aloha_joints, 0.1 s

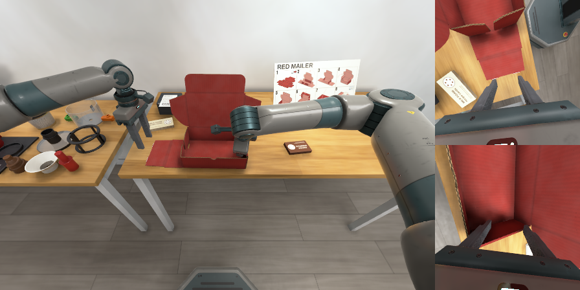R joints 87 27 -95 122 51 -95 16, 609 -98 64, 55 -11 -83, 81 -17 56, 92. L joints 89 48 -88 99 92 -93 -47, 606 294 79, -5 -1 -100, -99 14 5, 60. Torso joints 619. Base. Head 0 46. Camera 131 1 545, 69 0 -72, 0 -100 0
[1.559, 0.837, -1.542, 1.724, 1.610, -1.618, -0.820, 0.46, 1.513, 0.476, -1.667, 2.128, 0.896, -1.664, 0.285, 0.72, 0.619, 0.000, 0.000, 0.000, 0.000, 0.805]

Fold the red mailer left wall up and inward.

[1.511, 0.853, -1.562, 1.666, 1.569, -1.595, -0.947, 0.46, 1.498, 0.483, -1.663, 2.085, 0.943, -1.615, 0.232, 0.70, 0.618, 0.000, 0.000, 0.000, -0.001, 0.804]
